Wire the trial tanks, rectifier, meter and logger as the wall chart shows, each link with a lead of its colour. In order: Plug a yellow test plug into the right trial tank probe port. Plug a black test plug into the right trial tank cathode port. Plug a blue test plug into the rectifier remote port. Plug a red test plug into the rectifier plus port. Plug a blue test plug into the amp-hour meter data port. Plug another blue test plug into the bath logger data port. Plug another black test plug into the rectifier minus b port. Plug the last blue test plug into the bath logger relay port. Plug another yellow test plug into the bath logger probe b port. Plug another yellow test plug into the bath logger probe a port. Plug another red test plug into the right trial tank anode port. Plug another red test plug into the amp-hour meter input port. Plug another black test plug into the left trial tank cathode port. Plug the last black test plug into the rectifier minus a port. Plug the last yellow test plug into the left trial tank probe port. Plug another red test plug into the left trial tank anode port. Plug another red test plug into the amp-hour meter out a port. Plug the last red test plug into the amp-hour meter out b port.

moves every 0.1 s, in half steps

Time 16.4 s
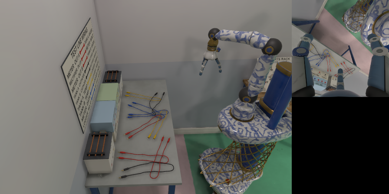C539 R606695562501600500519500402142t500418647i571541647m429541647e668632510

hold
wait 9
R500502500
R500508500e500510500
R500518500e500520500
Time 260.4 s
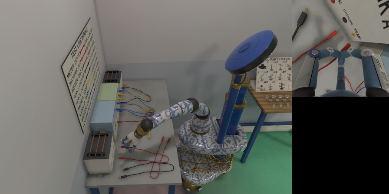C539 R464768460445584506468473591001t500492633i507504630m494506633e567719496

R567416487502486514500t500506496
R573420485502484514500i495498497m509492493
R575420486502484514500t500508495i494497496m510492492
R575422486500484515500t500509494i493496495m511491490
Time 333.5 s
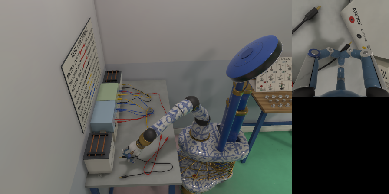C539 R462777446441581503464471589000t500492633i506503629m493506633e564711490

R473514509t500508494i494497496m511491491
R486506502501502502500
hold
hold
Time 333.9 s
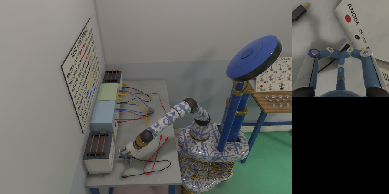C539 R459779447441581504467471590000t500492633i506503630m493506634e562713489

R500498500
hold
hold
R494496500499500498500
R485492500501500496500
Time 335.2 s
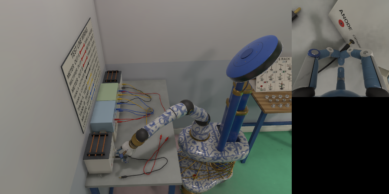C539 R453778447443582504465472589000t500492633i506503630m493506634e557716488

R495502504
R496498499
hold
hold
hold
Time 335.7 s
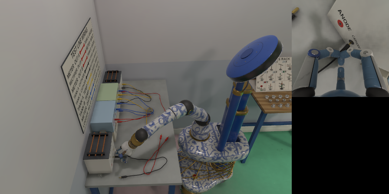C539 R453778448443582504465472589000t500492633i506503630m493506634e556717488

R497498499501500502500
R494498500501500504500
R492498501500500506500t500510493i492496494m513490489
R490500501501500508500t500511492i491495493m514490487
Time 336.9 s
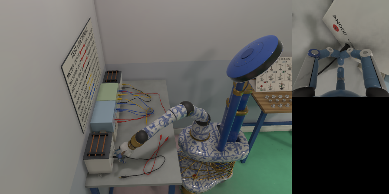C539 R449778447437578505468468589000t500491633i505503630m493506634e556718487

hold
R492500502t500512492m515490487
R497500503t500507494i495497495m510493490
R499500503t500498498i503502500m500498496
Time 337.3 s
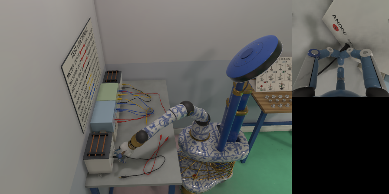C539 R449778447437578505468468589000t500491633i506503629m493506633e557717487

R501500502t500498500i504502503m498499499
R513490500t500492500i508505503m492503500
R531478498t500489501i509506503m489505501
R553462494t500492500m492505500
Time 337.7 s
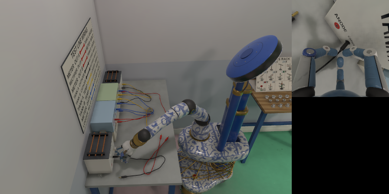C539 R454774447437577505468468589019t500481633i514508632m485509633e560715488

R566456483499498498500t500497500m496502500
R562468457499492492500i502501500
R548486428500486487500
R537504411500484487500m501500500
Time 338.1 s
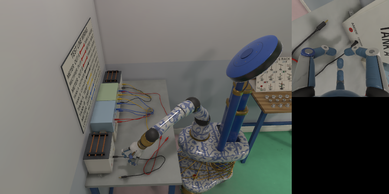C539 R467769435441581500459470586023t500480633i517510633m483510632e566711488

R528512411500484487500
R517520421501484489500
R507528437499488492500
R498526461500492494500
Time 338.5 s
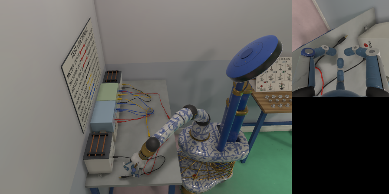C539 R470774419448585495449473582023t500480633i517510633m483510632e561719480

R496520480
R496510493
hold
hold
hold
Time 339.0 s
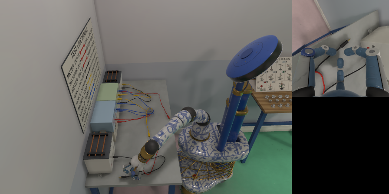C539 R469776418448585494448474581023t500480633i517510633m483510632e559722478

hold
R493506498
R486514496500498500500
R477522495
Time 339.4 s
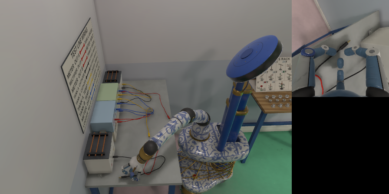C539 R467778417448586494447474581023t500480633i517510633m483510632e558723478

R475526493
R480526498
R489522504
R495512504
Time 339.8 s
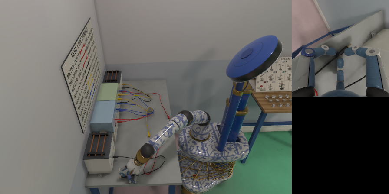C539 R463783417449586494447474581023t500480633i517510633m483510632e555727476

hold
hold
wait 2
R499502503
R497506503
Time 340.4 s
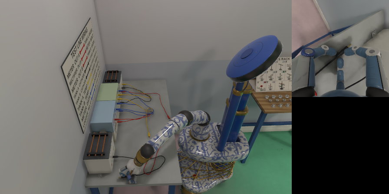C539 R463784417448585494447474581023t500480633i517510633m483510632e555727476

R497506503
R499506503
R499506504
R497508505
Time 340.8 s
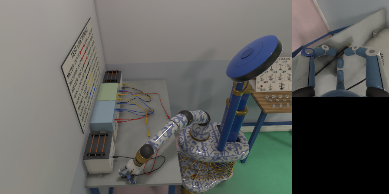C539 R463785417448585494447474581022t500481632i517510633m484510632e554727477

R500500500
Rm499500501
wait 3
Rm499500500
Rt500504500i497498500m503498500
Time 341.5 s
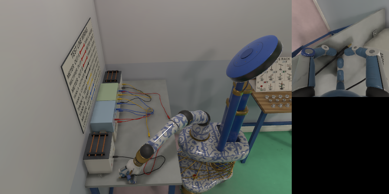C539 R463785418449586494447474581022t500481632i517510633m484510633e554727477

Rt500505500i496497500m504497500
Ri496497500
Rt500504500i495498500m504497500
Rt500504500i499500500m504498500
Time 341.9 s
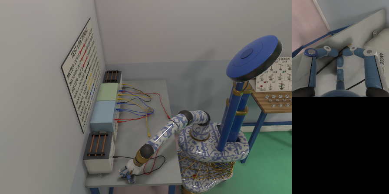C539 R463785417448585494447474581013t500486632i513507633m488507633e554727477

Rt500504500i500501500m505498500
Rt500504500m505498500
Rt500502500m500500499
R500500500t500502498i495497497m503497497
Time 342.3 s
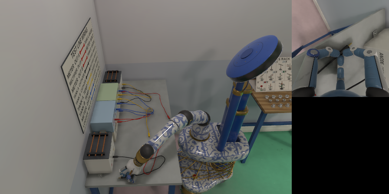C539 R463785417448585494447474581008t500490633i513508633m491506633e554727477

Ri494496496m504497496
Rt500503497i494496496m506496496
R500502500t500504497i496497499
Rt500505496m507495495
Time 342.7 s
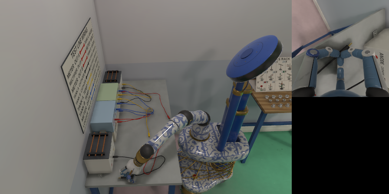C539 R463785417448585494447474581004t500489632i508505629m491505633e554727477

R500504500t500506496m507495494
Rm508494493
Rt500507495m509493493
R500500500i497498500m509492491
R500492500t500507496i494497497m509494493
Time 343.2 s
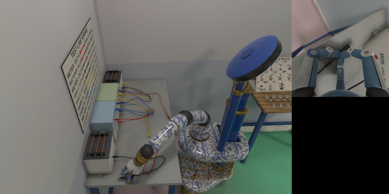C539 R463785417448585494447474581002t500490632i507504629m492505632e554727476

R500486500
R500478500t500507495m510493492
R501472502t500508495i494497496
R501472502m511492492
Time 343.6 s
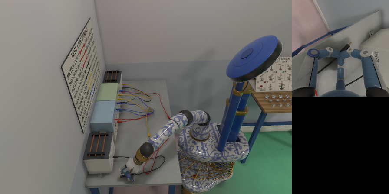C539 R463782417449586494447474581001t500491632i506503629m492506633e554727477

R500478500m511492491
R500488500
hold
hold
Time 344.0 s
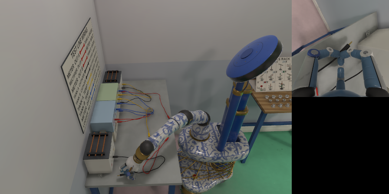C539 R463778418448585494447474581001t500491632i506503630m493506633e554727477

R504484507
R513468521503500501500t500510493i491495493m514490488
R530460547508504504500i490494493
R540464573510506505500t500511492
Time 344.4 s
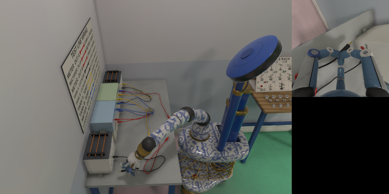C539 R466772423447585497448471581000t500491633i506503630m493506633e559721480

R532474595512508505500i490494492m515490487
R521488607514508504500
R512498610514508504500
R504502610514508504500
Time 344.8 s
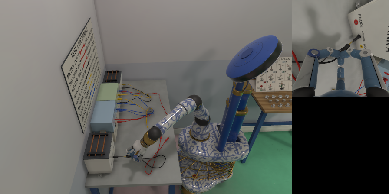C539 R471769445443582507454462580000t500491633i506503630m493506633e570708492

R495508611516510503500
R491512610516510505500
R486516607516510505500
R483520606516510503500
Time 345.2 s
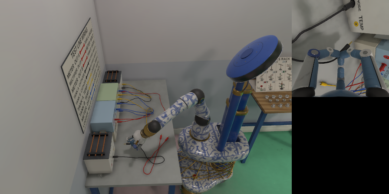C539 R469772470441578519461451578000t500491633i506503630m493506633e574703499

R480524607513506502500
R478524602509504501500
R469522586505504503500
R462520565
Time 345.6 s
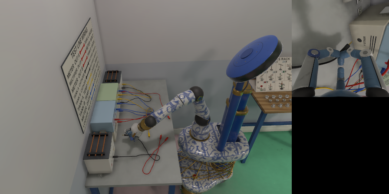C539 R464777492441576527465445576000t500491633i506503630m493506633e572703503

R467514542502500499500
R478508522
R490504507
hold
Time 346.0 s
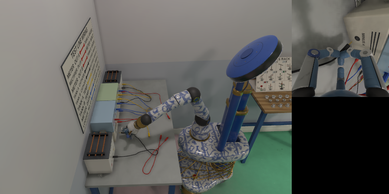C539 R459779498441576528464445575000t500491633i506503630m493506633e568704503

R500498500
hold
hold
R491494499500502500500
R482488497501502496500
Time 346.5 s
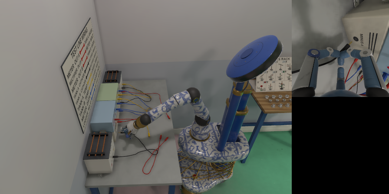C539 R457778498442576528465445576000t500491633i506503630m493506633e568704503

R482488497501502496500
R487492500499502498500
R490498503
R494502506
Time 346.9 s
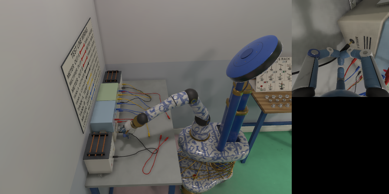C539 R454777498443577529465446576000t500491633i506503630m493506633e565706502

R494504506
R494506506
R495502504
R496498499
